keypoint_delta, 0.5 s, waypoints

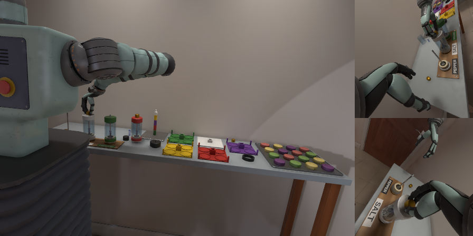R -415 240 949, 0 100 0, -89 1 46, 14, tips 13 26 104, 20 53 105, 5 52 105. L -673 197 968, 0 100 0, -72 0 -69, 68, tips 13 1 104, 20 -80 106, 5 -80 105. Base. Camera 1244, 2 24 97, 100 -8 0

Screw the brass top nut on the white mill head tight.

R500500500485500502517500500t502519493i498489497m500491496 L500500500496500497502501504t500500500i500500500m500500500 B500500500
